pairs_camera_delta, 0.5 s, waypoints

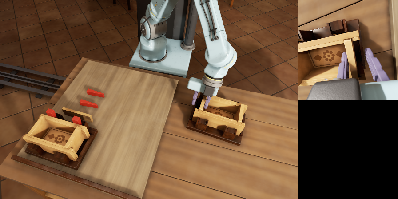R 206 19 770, -13 84 53, -93 -29 23, 34. Camera 689, 0 -62 -78

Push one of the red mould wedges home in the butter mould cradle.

position x=-26 y=-52 z=-54 rotation rx=+3.4 ry=+4.1 rz=+2.5
